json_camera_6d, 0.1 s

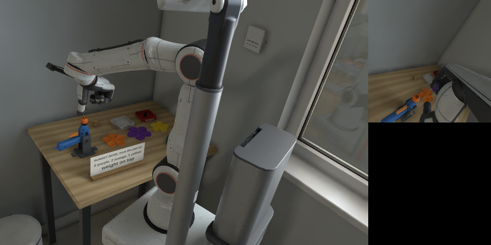R -374 -57 1217, -27 76 59, 26 -53 80, 28, tips 23 32 154, 23 101 156, 9 62 106, -14 57 94, -30 55 85. Base. Camera 859, 16 -85 -50
{"arm": {"position": [-0.374, -0.057, 1.217], "rotation": [-0.926, -0.373, 0.051, 0.259, -0.534, 0.805], "gripper": 0.028, "thumb": [0.023, 0.032, 0.154], "index": [0.023, 0.101, 0.156], "middle": [0.009, 0.062, 0.106], "ring": [-0.014, 0.057, 0.094], "little": [-0.030, 0.055, 0.085]}, "base": [0.000, 0.000, 0.000]}

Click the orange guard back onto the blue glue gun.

{"arm": {"position": [-0.354, -0.062, 1.194], "rotation": [-0.882, -0.471, -0.033, 0.284, -0.585, 0.759], "gripper": 0.028, "thumb": [0.023, 0.032, 0.154], "index": [0.023, 0.101, 0.156], "middle": [0.009, 0.062, 0.106], "ring": [-0.014, 0.057, 0.094], "little": [-0.030, 0.055, 0.085]}, "base": [0.000, 0.000, 0.000]}
